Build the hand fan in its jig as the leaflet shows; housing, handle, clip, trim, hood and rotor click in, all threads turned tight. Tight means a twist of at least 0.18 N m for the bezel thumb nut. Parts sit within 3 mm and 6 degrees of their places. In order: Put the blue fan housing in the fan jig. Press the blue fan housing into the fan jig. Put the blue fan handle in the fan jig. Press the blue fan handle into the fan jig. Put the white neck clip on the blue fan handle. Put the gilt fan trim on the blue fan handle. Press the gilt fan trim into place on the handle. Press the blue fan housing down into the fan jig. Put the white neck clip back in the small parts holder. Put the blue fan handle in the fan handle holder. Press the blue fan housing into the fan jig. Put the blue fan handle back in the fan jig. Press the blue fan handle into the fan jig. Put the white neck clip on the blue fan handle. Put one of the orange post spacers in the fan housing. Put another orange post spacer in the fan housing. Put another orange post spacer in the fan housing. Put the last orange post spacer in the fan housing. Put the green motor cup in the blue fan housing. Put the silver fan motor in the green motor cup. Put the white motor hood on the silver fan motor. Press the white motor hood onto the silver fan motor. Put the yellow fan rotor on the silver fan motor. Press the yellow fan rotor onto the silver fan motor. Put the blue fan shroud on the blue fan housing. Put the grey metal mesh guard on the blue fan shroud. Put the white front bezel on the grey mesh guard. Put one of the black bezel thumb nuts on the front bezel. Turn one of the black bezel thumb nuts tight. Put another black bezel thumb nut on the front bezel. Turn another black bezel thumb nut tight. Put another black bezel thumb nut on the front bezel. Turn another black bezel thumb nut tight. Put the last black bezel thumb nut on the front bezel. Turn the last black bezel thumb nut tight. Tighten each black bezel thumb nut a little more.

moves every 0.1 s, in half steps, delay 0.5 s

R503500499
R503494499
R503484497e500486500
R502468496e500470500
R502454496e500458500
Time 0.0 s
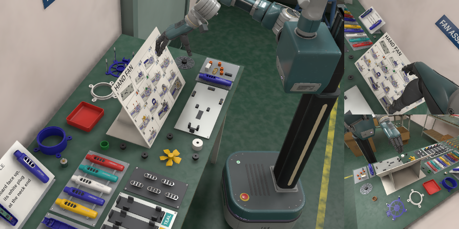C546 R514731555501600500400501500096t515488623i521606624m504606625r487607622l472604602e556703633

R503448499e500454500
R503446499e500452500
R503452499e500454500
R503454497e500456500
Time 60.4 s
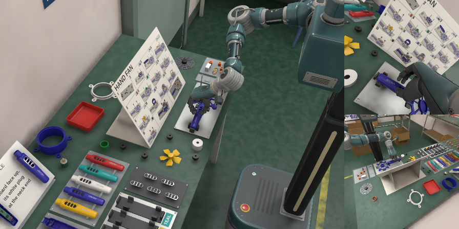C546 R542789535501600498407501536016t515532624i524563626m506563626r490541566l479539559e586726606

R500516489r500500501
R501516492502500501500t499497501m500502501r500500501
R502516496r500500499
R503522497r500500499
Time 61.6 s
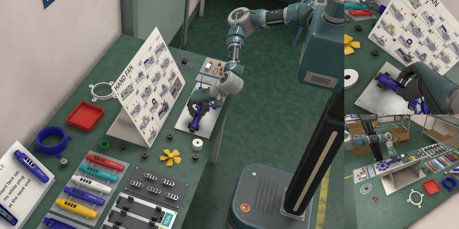C546 R541792534499600500407499536012t515532624i524560625m506557622r490540566l479539559e585727604

R505512498
R503506497
R503504497
R503504497
hold
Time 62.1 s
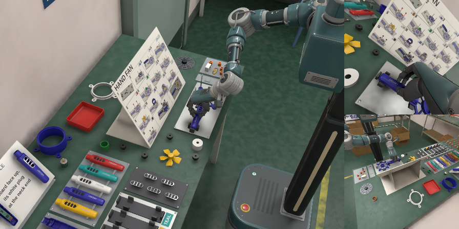C546 R541792534499600500407499536010t514534624i523559625m505559621r490540563l478540557e585727603

hold
R503500497t501502500i500501501m501502502
R503496497t500493500i500508501m501508502r500500501l500500501
Rt500483501i501516501m501515502r500500502l500500502
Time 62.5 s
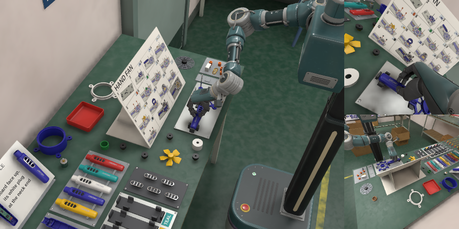C546 R541792534500600500407500536008t515536624i523558624m505559622r490541563l479540557e585727604

R501500498t499481501i500516500m500516502r500499503
R502512505t500487501i500511500r500500502l500500502e501498503
R504522510500502500500
R503524508r500500501
R503520503
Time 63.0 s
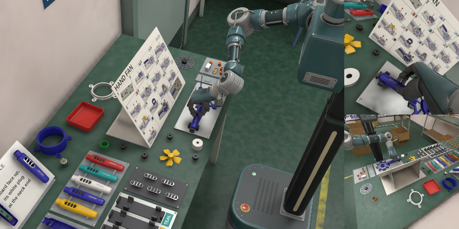C546 R542791533500600499407500536014t515534623i523562625m506563624r490541563l479540557e585727604

R500512500
R501504498
hold
hold
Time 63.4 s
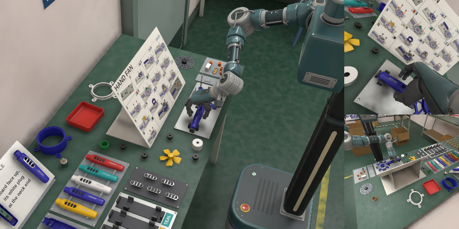C546 R542794535500600499407501536043t515518625i523576625m506576625r490541566l479540559e586727604

Rt500504500i500497500m500497500
Rt500506500i500495500m500495500
Rt500506500m500495500
Rt500505500i500495500m500495500
Rt500505500i500495500m500495500
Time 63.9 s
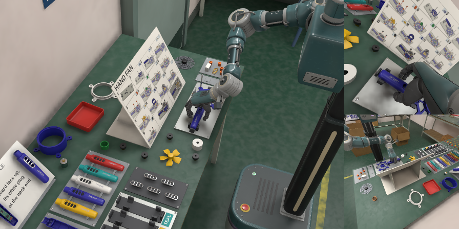C546 R542796535500600499407500536044t515517625i523576625m506576625r490540566l479540559e587728605

Rt500505500i500495500m500495500
Rt500500499i500495500m500498500
Rt500503499i500499500m500498499
Rt500506499m500497499r500500498l500500498
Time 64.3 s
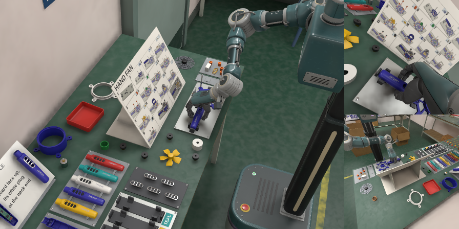C546 R542796535500600499407500536033t515523625i523572625m506571625r490540566l479540559e587728605

R501496498t500507499m500498499r500500497
R501492498i500499499l500500497
R501492498i500498499r500500497
Rm500497499l501500498
hold
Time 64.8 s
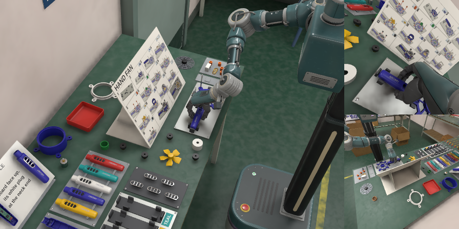C546 R542796535500600499407500536029t515524624i524567626m506568626r490540566l479540559e587728605

Rr500501498
hold
hold
Rt500502500i500499500m500499500r499500500
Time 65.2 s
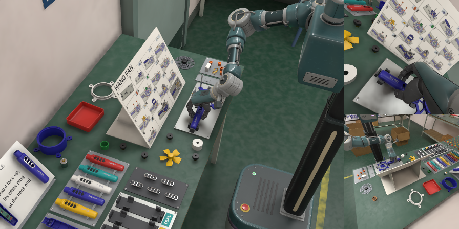C546 R542795535500600499407501536028t515526625i524568625m506568626r490540562l478540556e587728605

Rt500501500i500501500m500501500r500499501
Rt500499500
Rt500498500i500502500m500502500
Rt500498500i500503500m500503500
Rt500497500i500503500m500503500
Rt500494500i500505500m500505500r500500502l500500502
Rt500495500
Rr500500503
Rl500500502
Ri500501500r500500502
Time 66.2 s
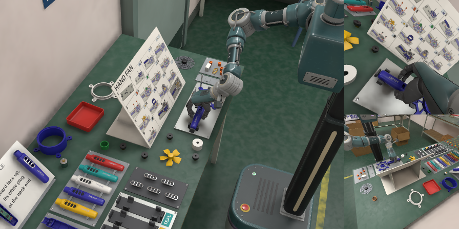C546 R542795535500600499407500536033t515523625i524570625m506571626r491540561l479540555e587728605

Rl500500502
hold
hold
R501480498
R501462498
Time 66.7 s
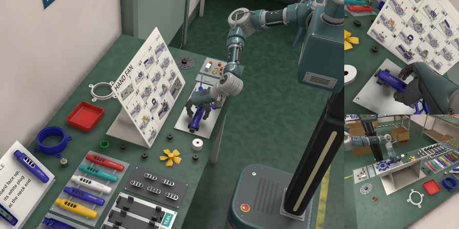C546 R542795535500600499407500536042t515518625i524575625m506575626r491540565l479539558e587728605

R501460498
R502472496e490480502
R501486498e493486501
R502494496
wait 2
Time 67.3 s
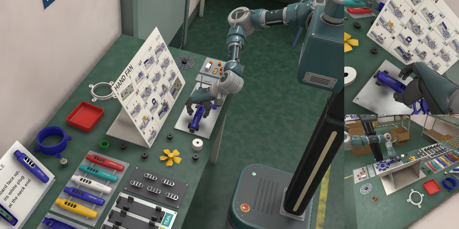C546 R542792535500600499407500537043t515518625i524575625m506575626r491540565l479539559e586727605

R501500498
Rt500497500i499504501m500496498
Rt500488501i497514502m499482487
Rt500478500i495524500m499470467
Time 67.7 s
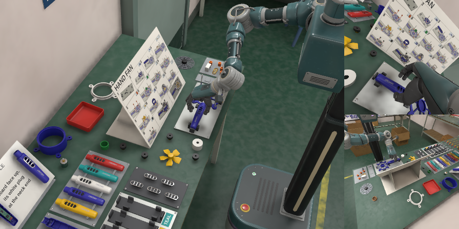C546 R542788535500600499407500536043t515518625i524575625m506575626r491540565l479539559e585724606

Rt500475498i494524497m500475458
Rt500481497i494516496m501488465
Ri496507498m501498485
Rm500499494
Rm500500497
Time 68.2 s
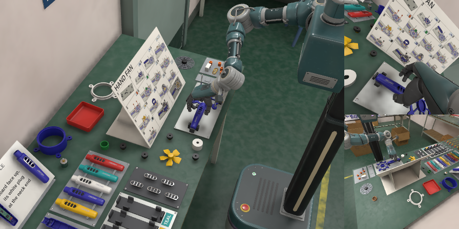C546 R542788535500600499407501536048t515511626i522585627m506562617r491540565l479539559e585724606

hold
R501494498t500508502i500497501
R501470498t500513502i500492502
R502444501500502500500t500516501i500489501
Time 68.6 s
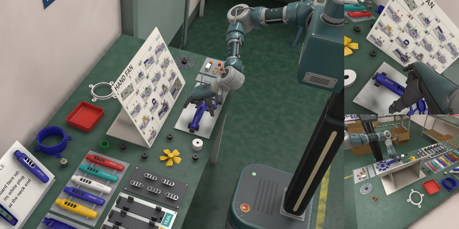C546 R542788535500600499407500536072t515488623i515606623m506544578r491540565l479539559e585724606

R505420515502510501500t500511500i500487501
R508414532502518501500t500509500i500489500e496462520
R512438549501528498500t500511500i500488500e505472528
R513472562501536498500t500513500i500489500e515490530
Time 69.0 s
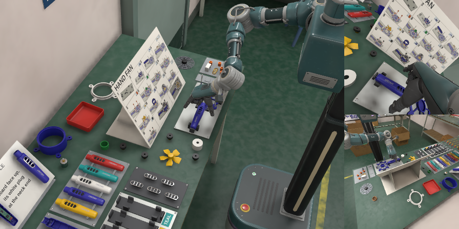C546 R542787535500600499407501536067t515492624i515604624m506544575r491540565l479539559e585724606

R513496566500538500500i500489500e524506532
R515502567500538500500t500502500i500497500m500500499l500500499e526510531
R515504567500538500500t500498500i500499500l500499500e525502532
R515506567503538499500t500498500i500499500e515480530
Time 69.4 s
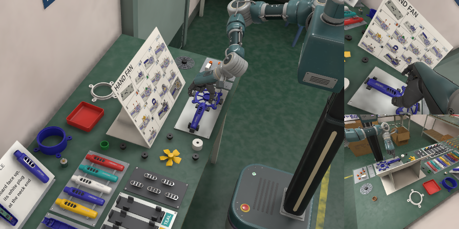C546 R543771540500600500410500545044t515507625i515588626m506544575r491540565l479539559e584718609

R513506566503538499500t500503499i500494499m500500499r499500499l500500499e509460530
R513504566500538500500t500502500i500498500m500500501r499500501l501500500e509454530
R513504566500538500500t500504500i500497500m500500501r500501500e511452531
R515504567500538500500t500501500i500501500r500500501l500500501e512452529
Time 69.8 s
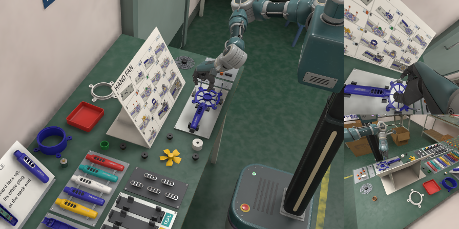C546 R546770554500600499426501567029t515517625i515578626m506544574r491540565l479539559e589718615

R515502567503538499500e511454524
R515502567503540499500e517464527
R513504566500540500500
R513504566500538500500
